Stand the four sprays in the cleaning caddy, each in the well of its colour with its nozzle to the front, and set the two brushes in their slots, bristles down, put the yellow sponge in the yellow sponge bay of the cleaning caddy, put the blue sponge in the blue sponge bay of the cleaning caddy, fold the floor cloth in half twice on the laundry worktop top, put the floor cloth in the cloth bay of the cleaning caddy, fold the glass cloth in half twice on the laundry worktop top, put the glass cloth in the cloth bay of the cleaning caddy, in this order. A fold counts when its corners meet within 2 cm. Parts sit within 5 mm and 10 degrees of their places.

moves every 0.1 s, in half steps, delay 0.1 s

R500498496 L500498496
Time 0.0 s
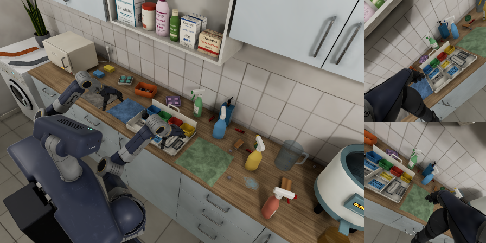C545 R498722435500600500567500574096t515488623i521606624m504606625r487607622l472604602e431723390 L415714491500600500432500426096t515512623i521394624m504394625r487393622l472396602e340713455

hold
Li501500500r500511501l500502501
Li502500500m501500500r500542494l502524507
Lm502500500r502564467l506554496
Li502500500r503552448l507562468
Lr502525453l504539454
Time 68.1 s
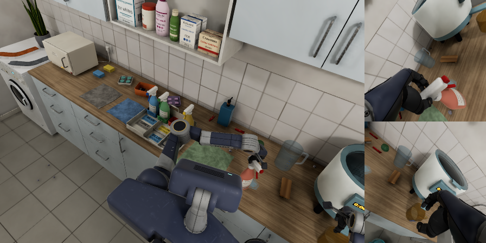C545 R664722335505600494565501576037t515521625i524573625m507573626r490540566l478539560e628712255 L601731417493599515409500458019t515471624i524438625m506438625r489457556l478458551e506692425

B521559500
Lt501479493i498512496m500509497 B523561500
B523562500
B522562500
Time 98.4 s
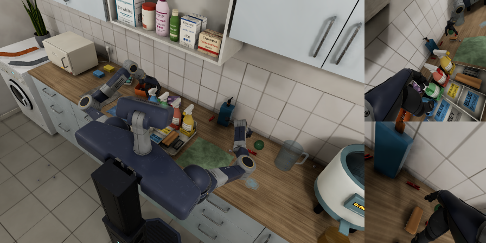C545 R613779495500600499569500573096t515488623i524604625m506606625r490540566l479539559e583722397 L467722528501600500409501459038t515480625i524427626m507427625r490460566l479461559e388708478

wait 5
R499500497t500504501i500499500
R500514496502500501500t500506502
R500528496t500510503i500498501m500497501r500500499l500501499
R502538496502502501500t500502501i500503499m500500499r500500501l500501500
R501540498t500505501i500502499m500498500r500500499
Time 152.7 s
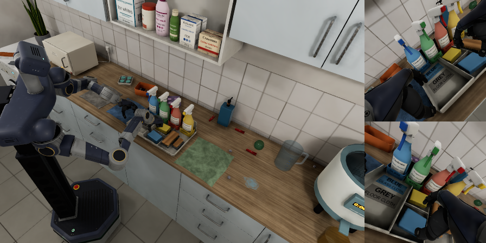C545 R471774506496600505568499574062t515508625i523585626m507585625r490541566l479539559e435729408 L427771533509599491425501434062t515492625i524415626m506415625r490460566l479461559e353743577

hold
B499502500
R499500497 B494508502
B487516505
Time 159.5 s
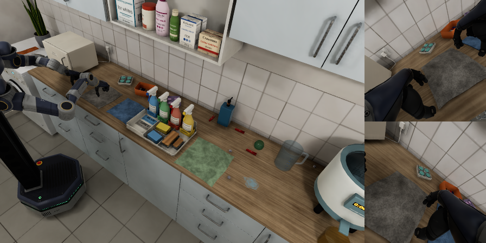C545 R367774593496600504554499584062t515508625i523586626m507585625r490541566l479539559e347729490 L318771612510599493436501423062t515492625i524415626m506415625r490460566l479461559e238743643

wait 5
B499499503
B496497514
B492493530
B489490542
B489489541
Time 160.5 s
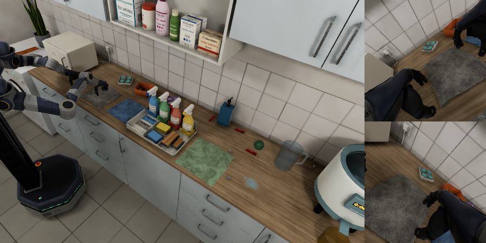C545 R363774597495600504550499587062t515508625i523586626m507585625r490541566l479539559e347729493 L314772614510599493440501420062t515492625i524415626m506415625r490460566l479461559e231743641

B492492529
hold
hold
hold
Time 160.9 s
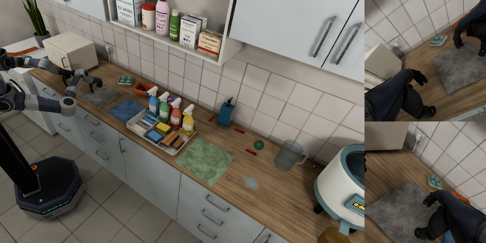C545 R353773602496600503542499591062t515508625i523586626m507585625r490541566l479539559e348729499 L303771615511599495447501415062t515492625i524415626m506415625r490460566l479461559e219743635

hold
hold
hold
hold
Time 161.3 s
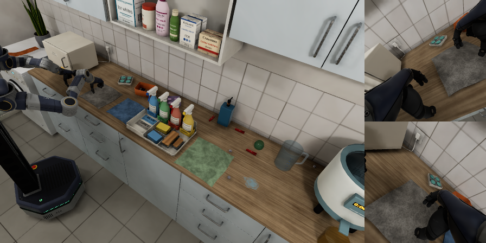C545 R354774603495600503543499591062t515508625i523586626m507585625r490541566l479539559e348729499 L304772616511599494447501415062t515492625i524415626m506415625r490460566l479461559e220743636

hold
hold
hold
hold
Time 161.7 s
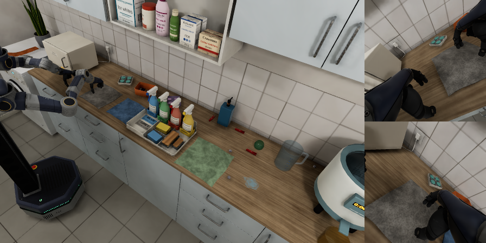C545 R354774603495600503543499590062t515508625i523586626m507585625r490541566l479539559e348729499 L304771615511599494447501415062t515492625i524415626m506415625r490460566l479461559e220743636

Lt500503500i499496500m500508498
Lt500510500i496489500m499523487
Lt500516499i495484499m499538466
Lt500517498i494485498m500533458
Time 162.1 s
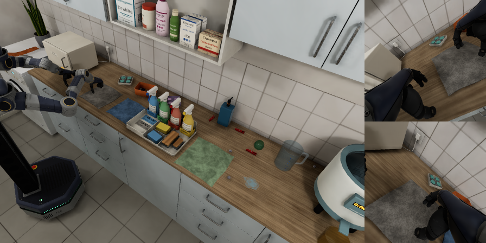C545 R354774603495600503543499591062t515508625i523586626m507585625r490541566l479539559e348729499 L303771615511599494447501415063t515495625i523410626m506424622r490460566l479461559e220743636

Li495490498m501518468
Lt500506499
Lm501502493
Li499500500m500500495
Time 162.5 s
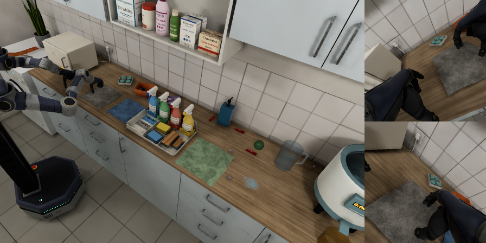C545 R354774603495600503543499590062t515508625i523586626m507585625r490541566l479539559e348729499 L304771615511599494447501415071t515512623i516394624m506457580r490460566l479461559e220743636

Lm500499495
Rt500497500i499504500m499493498
Rt500491500i496511500m498474486
Rt500484499i494517499m499464468
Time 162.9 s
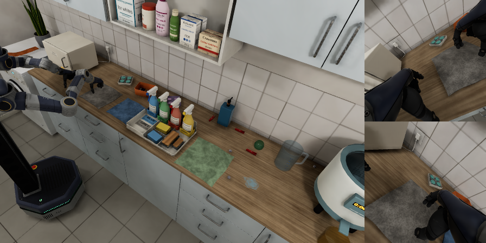C545 R354774603495600503543499591062t515507625i523586626m506584625r490541566l479539559e348729499 L303771615511599494447501415072t515512623i515394624m506456574r490460566l479461559e220743636

Rt500483498i494515498m501468456
Ri495509498m502483464
hold
Rm500499493
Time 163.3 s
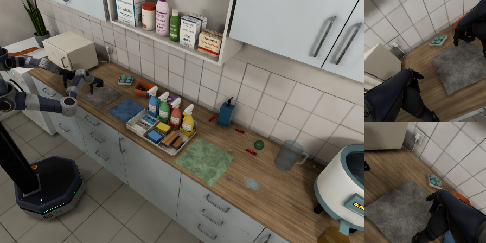C545 R354774603495600503543499590069t515490623i516604624m506545582r490541566l479539559e348729499 L303771615511599494447501415072t515512623i515394624m506456574r490460566l479461559e220743636

hold
R504500497500502500500t500511502i500495502 L504500502500502500500t500490502i500505502
R514502494500508500500t500517502i500489502 L521504511500508500500t500483502i500512502
R530508491502516501500t500516501i500489501 L546510524500512500500t500485501
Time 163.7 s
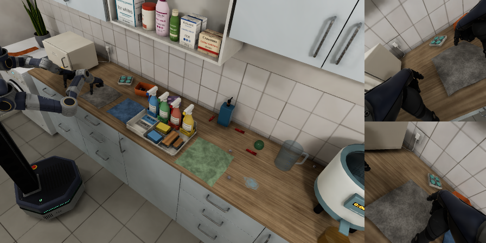C545 R354774603495600503543499590069t515490623i515605624m506544575r490541566l479539559e348729499 L304772616511599494446501416070t515511623i515395624m506456574r490460566l479461559e220743636

R548520487503522504500t500511500i500488500 L575524537500516500500t500490500i500512500e530490507
R555534486502524505500t500510500i500490500 L594538545501516498500t500491499i500510499e543492504
R551546488503524504500t500514500i500488500 L595552543501514498500t500488500i500511500e550500499
R540548492504518505500t500513500i500488500 L583556535501508498500t500488500i500512500e550506495
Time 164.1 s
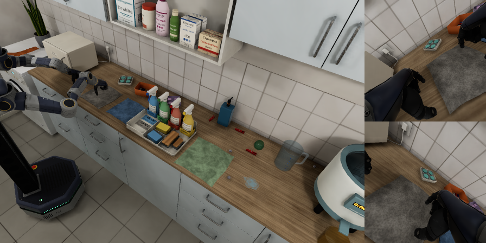C545 R363779601493600505556500583043t515508625i515589625m506544575r490541566l479539559e347731497 L319777623510599493438500422045t515494625i515411625m506456574r490460566l479461559e226741637

R525538495504508505500i500489500 L561544521501498498500t500494500
R513524496504502502500t500502500i500495500 L538530509501494498500i500505500
Rt500501500i500495500 L516514499t500499500i500504500
Rt500502499i500495499m500500499 L504502497499498497500t500498500i500504500
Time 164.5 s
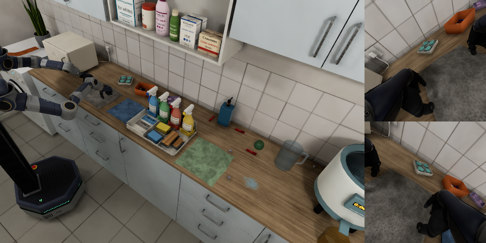C545 R370787600491599508563499578025t515520625i515576626m506544575r490541566l479539559e346735497 L334787629509599493437500423029t515483624i515423625m506456574r490460566l479461559e236742635

Rt500500499i500499500 L498498499t500497500
Ri500499500 Lt500496499i500504499
Rt500499500 Lt500499500i500501500
Rm500500501 Lt500497500i500503500
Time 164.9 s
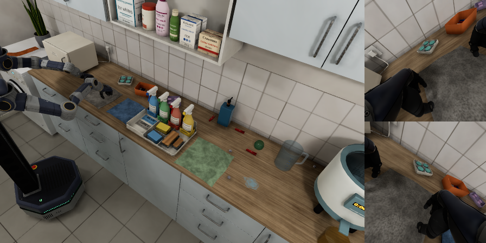C545 R370788600491599509563499578023t515520624i515574625m506544574r490541566l479539559e346736497 L334788629510599492437500422023t515480624i515427625m506456574r490460566l479461559e236743635

Lt500494499i500507499m500500498r500500498l500500499
Lt500499500i500499500m500500501r500500501l500501500
Lt500502500m500500501r500500501
Lr500500501l500500501
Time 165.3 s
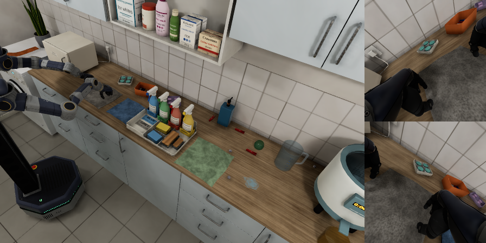C545 R370788600491599509563499578023t515520624i515573625m506543574r490541566l479539559e346736497 L334788629510599492437501422019t515477624i516430625m506456574r490460566l479461559e236743635

R498498499
R496498500
hold
hold
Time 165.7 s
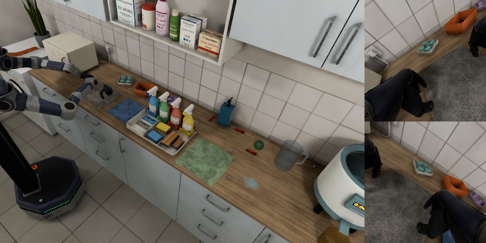C545 R370787600491599509563499578023t515520624i515573625m506543574r490541566l479539559e346736497 L334788629510599492437500422023t515480624i516427625m506456574r490460566l479461560e236743635

R499498497
hold
R502506496 L502506496
R505516494 L505516496503500499500
R508522493 L505522496
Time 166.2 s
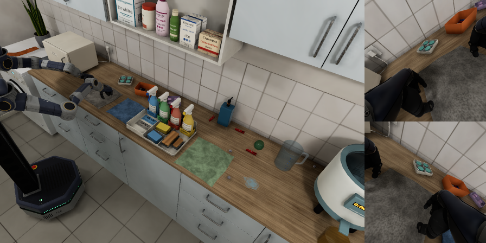C545 R370788600491599508563499578023t515520624i515573625m506543574r490541566l479539559e346736497 L334788629510599492437501422023t515480624i516427625m506456574r490460566l479461560e236743634

R508524493 L505522496
R503520495 L505520496
R499516497 L500516496
R499514497 L499514497
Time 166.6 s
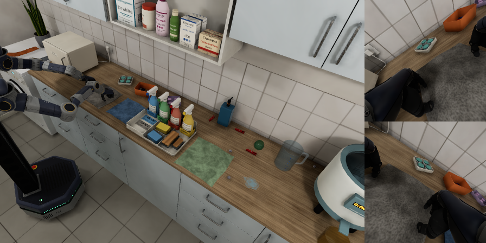C545 R372793599491599509563499578023t515520624i515573625m506543575r490541566l479539559e345738497 L336794628511599493437501422023t515480624i516427625m506456574r490460566l479461560e237745633

R499514497 L498512499e504500500
R498508499 L499508497
hold
hold
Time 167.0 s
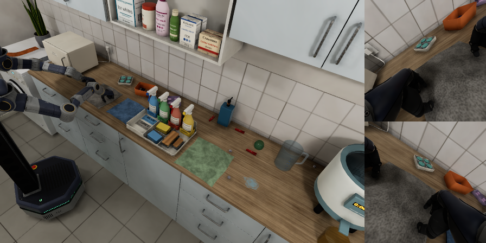C545 R372795599491599509563499578023t515520624i515573625m506543575r490541566l479539559e344739497 L336795628511599493437502422023t515480624i515426625m506456574r490460566l479461560e237746633

Rt500501501i499499500 Lt500499500i500501500
Rt500504500i499495500 Lt500495500i500504500
Ri500495500
R499504497t500505500i500495500 Li499505500
Rt500505500i500494500 Lt500496500i500505500
Lt500496500i500505500
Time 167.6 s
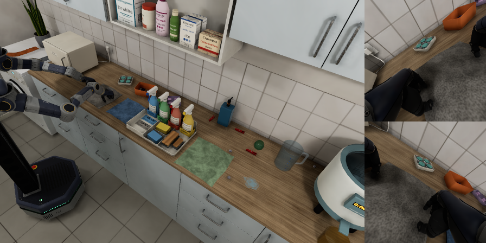C545 R372795599491599509563499578019t515522624i515570626m506543575r490541566l479539559e344739497 L336795628511599493437502422019t515477624i515429625m506456574r490460566l479461560e237746633

Rt500505500i500494500 Li500506500
Rt500505500i501493500 Lt500496500i500506500
Rt500505500i501493500 Lt500496500i500506500
Rt500506500i501493500 Lt500495500i501507500
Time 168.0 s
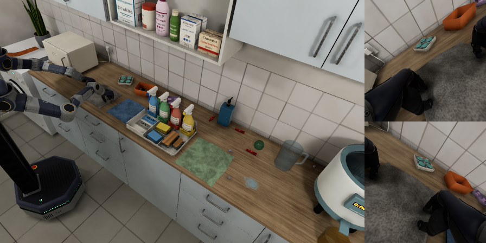C545 R372795599491599509563499578013t515525625i515564626m506543575r490541566l479539559e344739497 L336795628511599493437502422014t515475624i515435626m506456574r490460566l479461560e237746633

Rt500506500i501493500 Lt500495500i501507500
Rt500506499i501493499 Lt500494500i501507500
Rt500507499i501492499 Lt500494499i501508499
Rt500507500i501492499 Lt500493499i501508499
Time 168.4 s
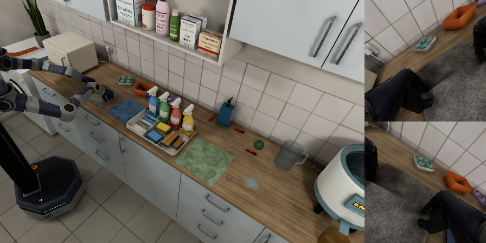C545 R372795599491599509563499578005t515530625i516557626m506544575r490541566l479539559e344739497 L336795628511599493437502422009t515472625i516440626m506456574r490460566l479461560e237746633

Lt500493500i501508499
Rt499503500i501493498 Lt500494500i500504499
Rt500507498i501493498m500500499 Lt500493499i500501499
Rt500512496i502488496m500500497r500500498l500500498 L496506498t500493499i500501499
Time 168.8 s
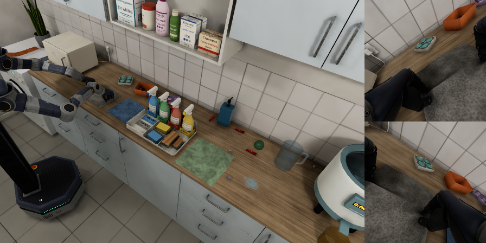C545 R372795599491599509563499578000t516533626i517552626m506544575r490541566l479539559e344739497 L336795628511599494437502422003t515469626i516445626m506456574r490460566l479461560e237746633

Rt501517495i503484494r500500497 Lt500491498i501508498m500500499r500500499
Rm500500497l501500497 Lt501486496i502513496m500500497r500500497l500500498
Rm500500497r500500497 Lt501481494i503516494l501500497
Ri497485494m500500497r500500497l501501498 Lm500500497r500500497
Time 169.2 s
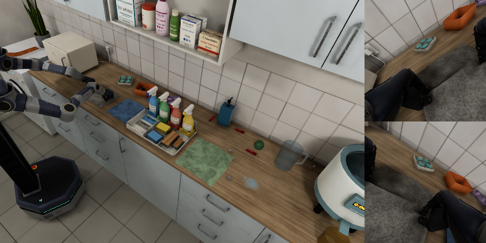C545 R372795599491599509563499578000t518534625i522550626m506544572r490541563l479539557e344739497 L336795628511599493437502422000t515468626i517449625m506456573r490460565l479461559e237746633

Rt498517495m500500497l500500498 Lm500500497r500500497l501499497
Rm500500497r500500497l500500498 Lm500500497r500500497
Ri494487494m500500497l500500498 Lm500500497r500500497l500500498
Rm500500497r499501497l500501498 Li500514494m500500497r500500497l500500498
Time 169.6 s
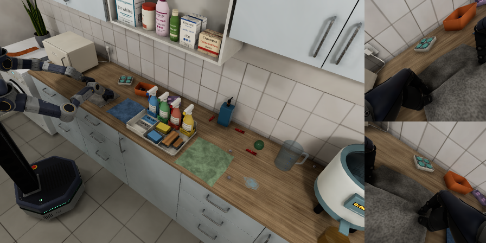C545 R372795599491599509563499578000t518534625i525549625m506544568r491540560l479540555e344739497 L336795629511599493437502422000t516467625i519450625m506456569r490460561l479460555e237746633

Ri496486494m500500497l500501498 Lm500500497l500500498
Ri502484493l500501498 Lm500500497r500499497l500499498
Rm500501498r500501498 Lm500500497l500499498
Rl500501499
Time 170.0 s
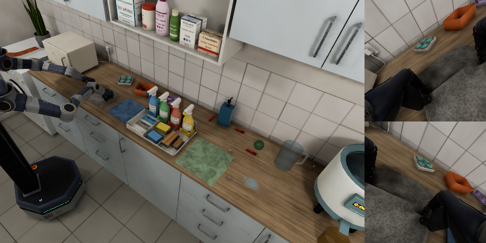C545 R372795599491599509563499578000t513535625i518551626m506544564r490541557l479541552e344739497 L336795628511599493437502422000t515467625i517450625m506456566r490460558l479460553e237746633

Rr500501499 Lm500499498r499499499l500499499
Rt504515495r500502499 Lt501485495i502510496m500499500r499499500
Lt501496498i500497500m500500504r500501502l501501502
Lt500509499i498482501m500502508r500501506l501502506
Lt500513499i498482500m500500507l501502507
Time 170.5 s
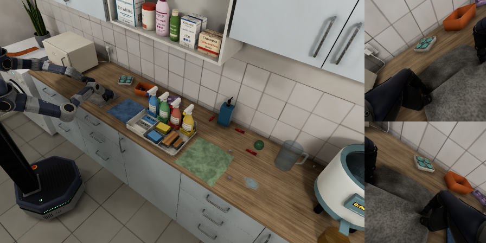C545 R371795600491599509563499578000t512535625i517552626m506545563r490543556l478542551e344739497 L336795628511599493437502422000t515467625i517449625m506455564r490459557l478459552e237746633

Lt499515500i498477499r500500504
Lt499513500i498481498m500499503r500500502l500501502
Lt499510500i499485499m500501503r500500502l500500502
Lt499508500m500501503r500500502l500500501
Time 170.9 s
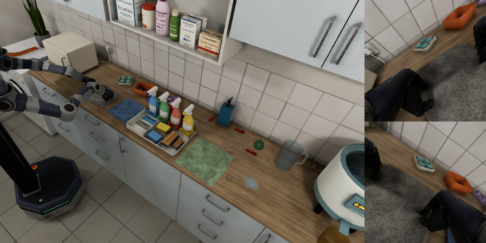C545 R371795600491599509563499578000t512535625i517551626m506545563r490543556l478542551e344739497 L336796629511599493437502422022t516478624i515426624m506456572r490460563l479461559e237746633

Lt499500500r500500502
Lt500491500i501507501m500500499l500500499
Lt500485499i501513500m500500497r500500497l500500497
Lt500484498i501515499r500500497l501500497
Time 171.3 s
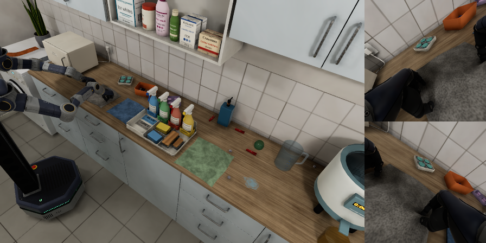C545 R371795600491599509563499578000t512535625i517551626m506545563r490543556l478542551e344739497 L336796628511599493437502422027t516480624i515420624m506457574r490460565l479461559e237746633

Li501511499m500500497r500500497
Lm500500497r500500497l501499498
Lt500499500i500501500m500500497l501500498
Lt499501501i499498501m500500497r500500497l500500498
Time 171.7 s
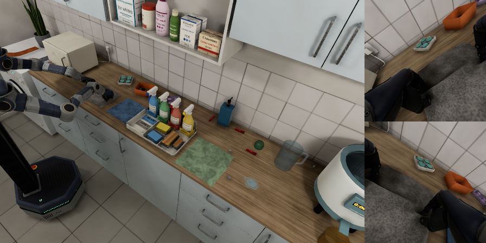C545 R371795600491599509563499578000t512535625i517551626m506545563r490543556l478542551e344739497 L336796628511599493437502422004t516465622i516435624m506457569r490460561l479460556e237746633

Lt499502502m500500497r500499498l500499498
Lt499503502i499497501m500499499
L500498500m500500501r500499501l500500501
L500490500m500500503r500500503l500501502
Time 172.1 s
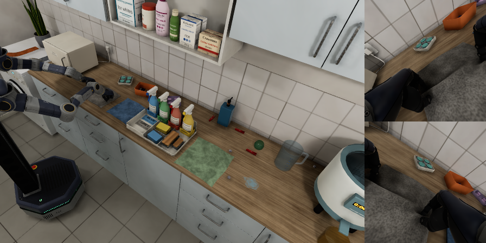C545 R371795600491599509563499578000t512535625i517551626m506545563r490543556l478542551e344739497 L336796628511599493437502422005t516465623i515433625m506456567r490459559l479460554e237746633

L497484496m500500503l500501503
L494484490m500500503r500500503
L491490486t500512500i500496500l500500502
L490498485m500500502r500500502l500500502
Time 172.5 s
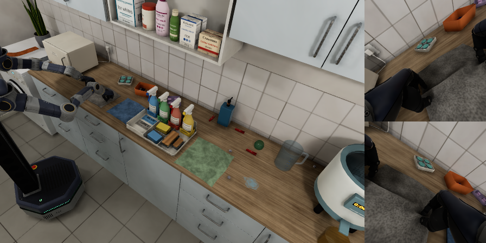C545 R372795600491599509563499578000t512535625i517551626m506545563r490543556l478542551e344739497 L335793627511599493437502422009t515468624i515431625m506457570r490459563l479461557e237745633

L492506489t500510500m500500502r500500502
L497510494m500500502l500500502
L499512497m500500503r500500502
L498512499
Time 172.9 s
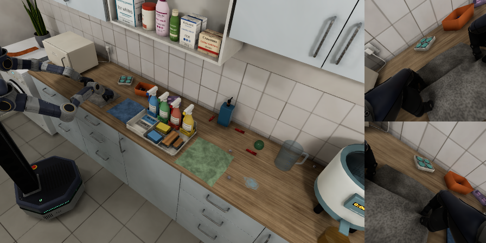C545 R372795600491599509563499578000t512535625i517551626m506545563r490543556l478542551e344739497 L333794626511599493437502422022t515479624i515427625m506457573r490459565l478461559e235747632

L498508499
hold
hold
L501504498t500496500i500504500
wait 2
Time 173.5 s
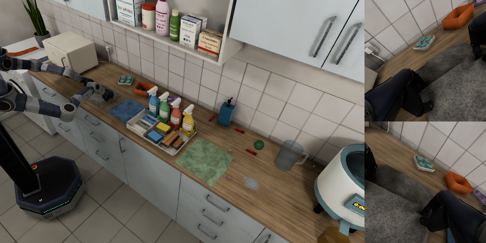C545 R371795600491599509563499578000t512535625i517551626m506545563r490543556l478542551e344739497 L333795626511599493437502422022t515479624i515427625m506457574r490459566l478461559e235747632

Lt500496500i500504500
Lt500496500
Li500504500
Lt500496500i500504500
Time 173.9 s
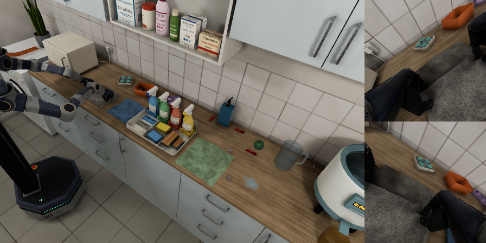C545 R371795600491599509563499578000t512535625i517551626m506545563r490543556l478542551e344739497 L334795626511599493437501422016t515476624i515432625m507457574r490459566l478461559e235747632

Lt500495500i500504500
Li500504500
L498504499t499495500i500505500
Lt499495500i500505500
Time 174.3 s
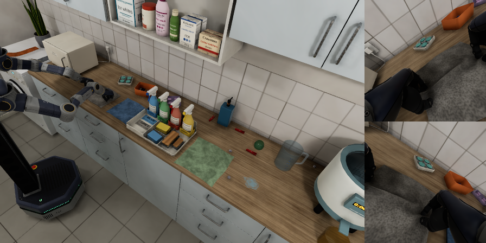C545 R371795600491599509563499578000t512535625i517551626m506545563r490543556l478542551e344739497 L334795626511599493437502422013t516473625i515435625m507457574r490459566l478461559e235747632

Lt499494500i500506500
Lt500493500i501507500
Lt499492499i501508499
Lt499492499i501508499
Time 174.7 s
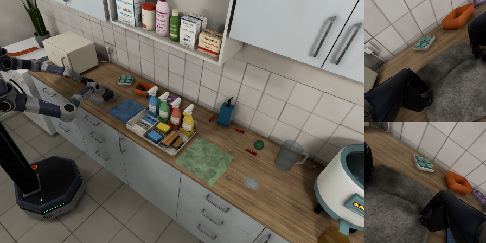C545 R371795600491599509563499578000t512535625i517551626m506545563r490543556l478542551e344739497 L334795626511599493437502422006t516469625i515440626m507457574r490459566l478461559e235747632

Lt499492499i501508499
hold
Lt499494499i501507499
Lt499493498i501508498m500500499
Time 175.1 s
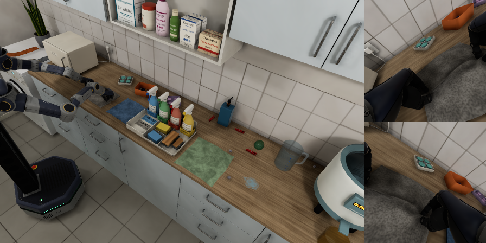C545 R371795600491599509563499578000t512535625i517551626m506545563r490543556l478542551e344739497 L334795626511599493437502422000t516465625i516444626m507457574r490459566l478461559e235747632

Lt500488496i502513496m500500497r500500497l501500498
Lt501483494i503517494
Lm500500497l501500497
Lm500500497r499500497
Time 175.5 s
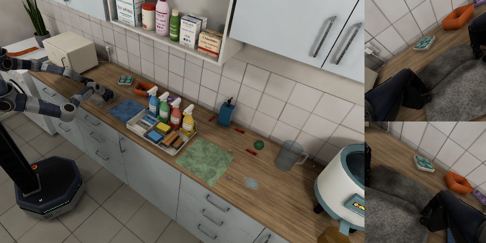C545 R371795600491599509563499578000t512535625i517551626m506545563r490543556l478542551e344739497 L334795626511599494437502422000t516464625i516447626m507457571r491459563l479461557e235747632

Lm500500497l500500498
Lm500500497r500500497l500500498
Lm500500497r500500497l500500498
Lm500500497l501499498
Lm500500497r500499497l500499498
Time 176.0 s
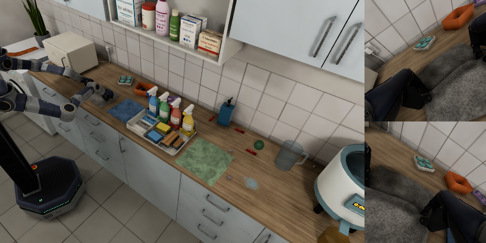C545 R371795600491599509563499578000t512535625i517551626m506545563r490543556l478542551e344739497 L334795626511599494437502422000t516464625i516447626m507456567r490460560l479460554e235747632

Lm500500497l500499498
R499496497 L497498496r500499498l500499498
R497480496e507486499 L498482495m500499498e510486507
R496462498e511478497 L501462494r500499499l500499499
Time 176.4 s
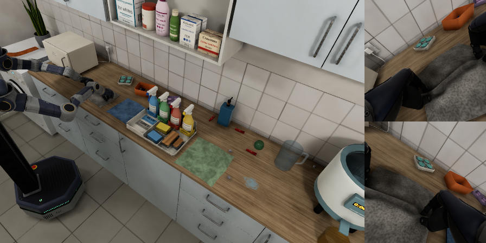C545 R371795599491599508563499578000t512535625i517551625m506545563r490543556l478542551e344739497 L334795626511599493437502422000t516464625i517447626m507456564r490459557l478459552e235747632

R496446495 L499446493m500499499
R493438492 L494438490r499499499
R486436484 L487436482r499499499
R479438471 L480438469e511478510
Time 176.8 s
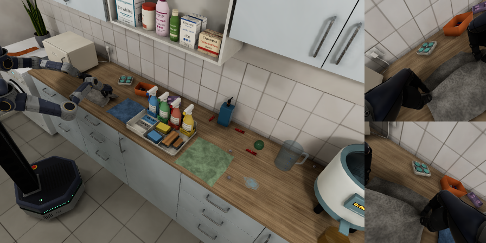C545 R370783598491599509563499578000t512535625i517551625m506545563r490543556l478542551e347735495 L333783624511599493437502422000t516464625i517447626m507455563r490458556l478458551e237743635

R470444455500498500500e513484457 L469444452499498502500e509480509
R460448443e512486447 L459450440e509488505
R456452437499498502500e508490446 L454452433500498500500e511492501
R455456436e504494445 L452456432e519494499
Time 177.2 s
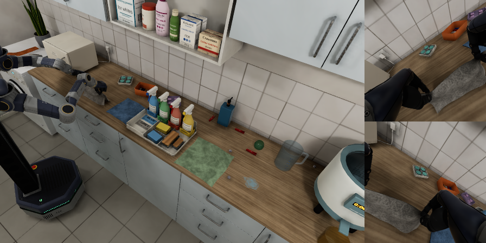C545 R365772590492599509562498578000t512535625i517551625m506545563r490543556l478542551e349731486 L327772615511599493438501421000t516464625i517447626m507455563r490457556l478458551e238739636

R453458435499498502500e501494446 L452460432499498502500e527494496
R452468432496496503500e498496447 L450468431498498504500e533498493
R451482429495496504500e496500448 L449482426495498504500e535502489
R449492428495498504500 L448494423495498504500e539484495
